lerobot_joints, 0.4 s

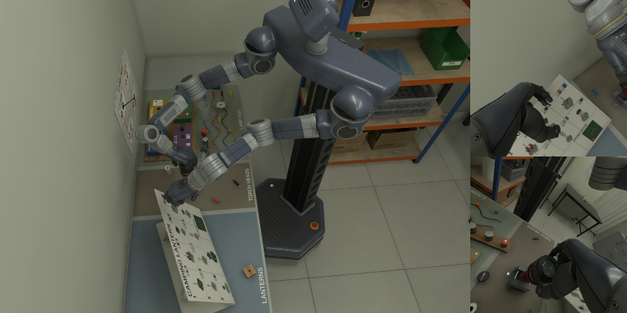R joints 31 66 -69 54 92 -109 -114, 489 -190 193, -1 0 -100, -75 66 1, 42, tips 15 8 124, 15 86 125, 6 43 74, -10 40 66, -22 39 60. L joints -45 69 58 70 -30 -85 -46, 614 -7 298, 0 0 -100, -79 61 0, 50, tips 15 -14 124, 24 -79 125, 6 -80 126, -10 -40 66, -21 -39 59. Torso joints 690. Base. Camera 871 578 1379, -38 -45 -81, -77 64 0
{"right_j1.pos": 30.6, "right_j2.pos": 65.8, "right_j3.pos": -68.5, "right_j4.pos": 54.4, "right_j5.pos": 91.6, "right_j6.pos": -109.3, "right_j7.pos": -113.7, "right_grip.pos": 44, "right_thumb_x.pos": 14.9, "right_thumb_y.pos": 7.5, "right_thumb_z.pos": 124.5, "right_index_x.pos": 14.6, "right_index_y.pos": 85.6, "right_index_z.pos": 125.4, "right_middle_x.pos": 6.5, "right_middle_y.pos": 43.2, "right_middle_z.pos": 74.2, "right_ring_x.pos": -10.0, "right_ring_y.pos": 40.2, "right_ring_z.pos": 66.2, "right_little_x.pos": -21.5, "right_little_y.pos": 38.7, "right_little_z.pos": 60.0, "left_j1.pos": -45.4, "left_j2.pos": 69.0, "left_j3.pos": 57.6, "left_j4.pos": 69.7, "left_j5.pos": -29.5, "left_j6.pos": -84.9, "left_j7.pos": -46.3, "left_grip.pos": 53, "left_thumb_x.pos": 15.4, "left_thumb_y.pos": -14.0, "left_thumb_z.pos": 124.2, "left_index_x.pos": 23.9, "left_index_y.pos": -79.1, "left_index_z.pos": 125.5, "left_middle_x.pos": 6.0, "left_middle_y.pos": -79.6, "left_middle_z.pos": 125.5, "left_ring_x.pos": -9.6, "left_ring_y.pos": -39.9, "left_ring_z.pos": 66.1, "left_little_x.pos": -21.2, "left_little_y.pos": -39.1, "left_little_z.pos": 59.2, "t1.pos": 690.5, "forward.pos": 0.0, "left.pos": 0.0, "turn_left.pos": 0.0}

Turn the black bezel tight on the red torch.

{"right_j1.pos": 30.6, "right_j2.pos": 65.8, "right_j3.pos": -68.5, "right_j4.pos": 54.4, "right_j5.pos": 91.6, "right_j6.pos": -109.2, "right_j7.pos": -113.6, "right_grip.pos": 37, "right_thumb_x.pos": 14.9, "right_thumb_y.pos": 13.7, "right_thumb_z.pos": 124.5, "right_index_x.pos": 14.6, "right_index_y.pos": 84.4, "right_index_z.pos": 125.4, "right_middle_x.pos": 6.5, "right_middle_y.pos": 43.2, "right_middle_z.pos": 74.3, "right_ring_x.pos": -10.0, "right_ring_y.pos": 40.4, "right_ring_z.pos": 65.7, "right_little_x.pos": -21.3, "right_little_y.pos": 38.7, "right_little_z.pos": 60.0, "left_j1.pos": -45.3, "left_j2.pos": 69.1, "left_j3.pos": 57.6, "left_j4.pos": 69.5, "left_j5.pos": -29.5, "left_j6.pos": -84.8, "left_j7.pos": -46.3, "left_grip.pos": 52, "left_thumb_x.pos": 15.5, "left_thumb_y.pos": -14.1, "left_thumb_z.pos": 124.2, "left_index_x.pos": 23.9, "left_index_y.pos": -79.2, "left_index_z.pos": 125.5, "left_middle_x.pos": 5.9, "left_middle_y.pos": -79.7, "left_middle_z.pos": 125.5, "left_ring_x.pos": -9.7, "left_ring_y.pos": -39.8, "left_ring_z.pos": 66.1, "left_little_x.pos": -21.5, "left_little_y.pos": -39.6, "left_little_z.pos": 58.8, "t1.pos": 690.5, "forward.pos": 0.0, "left.pos": 0.0, "turn_left.pos": 0.0}
